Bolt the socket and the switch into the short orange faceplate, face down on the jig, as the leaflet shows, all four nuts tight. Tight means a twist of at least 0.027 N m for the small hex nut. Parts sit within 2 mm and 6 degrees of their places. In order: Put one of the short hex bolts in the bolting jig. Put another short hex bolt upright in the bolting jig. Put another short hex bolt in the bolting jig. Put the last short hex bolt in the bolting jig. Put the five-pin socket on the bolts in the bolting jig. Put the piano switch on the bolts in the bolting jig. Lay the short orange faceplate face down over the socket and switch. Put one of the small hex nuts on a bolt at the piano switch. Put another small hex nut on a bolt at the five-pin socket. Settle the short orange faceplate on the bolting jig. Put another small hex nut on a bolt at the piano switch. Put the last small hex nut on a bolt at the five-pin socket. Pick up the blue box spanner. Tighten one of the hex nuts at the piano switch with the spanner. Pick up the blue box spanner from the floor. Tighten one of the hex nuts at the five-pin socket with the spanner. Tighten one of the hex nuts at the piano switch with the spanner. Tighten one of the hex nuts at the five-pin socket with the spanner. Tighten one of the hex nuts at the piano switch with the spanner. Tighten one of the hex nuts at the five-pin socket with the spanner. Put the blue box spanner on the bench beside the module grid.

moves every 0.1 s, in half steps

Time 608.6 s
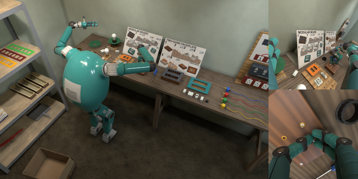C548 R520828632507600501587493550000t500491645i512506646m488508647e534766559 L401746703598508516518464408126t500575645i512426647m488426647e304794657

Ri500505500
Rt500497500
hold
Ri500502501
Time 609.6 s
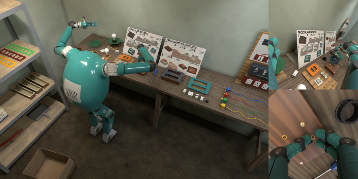C548 R520827632507600501587493550007t500488645i512511647m488512647e534766559 L401746703598508516518464408126t500575645i512426647m488426647e304794657

R500474500
R500478500
hold
R500498500
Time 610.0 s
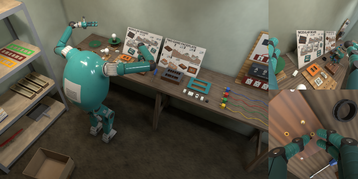C548 R520823632507600501587493550012t500485645i512514647m488514647e534764559 L401746703598508516518464408126t500575645i512426647m488426647e304794657

hold
hold
R499498501500496500500t500492500i500508500m500508500e500492500
R502496504499490501500t500484500i500516500m500517500
R506494506499482504500t500477500i500523500m500524500
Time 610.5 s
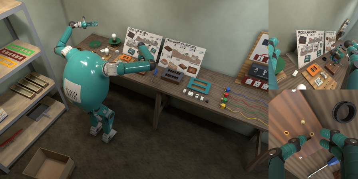C548 R520823633506600501584494554032t500475646i512524647m488523647e534763559 L401746703598508516518464408126t500575645i512426647m488426647e304794657

R507496507497474506500t500474500i500527500m500527500
R509496508500468506500t500472500i500528500m500528500
R510500510502466504500t500476499i500528499m500528499
R512504508501466501500t500483499
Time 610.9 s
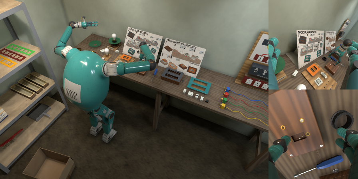C548 R522822635502600502569497572096t500443646i512556647m488556647e534763560 L401746703598508516518464408126t500575645i512426647m488426647e304794657

R509508508504466498500t500490500
R507512507506468497500
R507514507506472494500m500501500
R506512506506480494500t500499500
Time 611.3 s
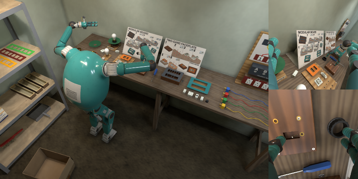C548 R524825636504600507551492586109t500436646i512563646m488563646e534764559 L401746703598508516518464408126t500575645i512426647m488426647e304794657

R503508503503488497500
R501502501
hold
hold
R500500500
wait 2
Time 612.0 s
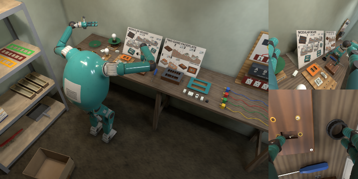C548 R524825637504600507548492587110t500436646i512563646m488563647e534764559 L401746703598508516518464408126t500575645i512426647m488426647e304794657

R501506501
R502512504
R502514504
R503510503
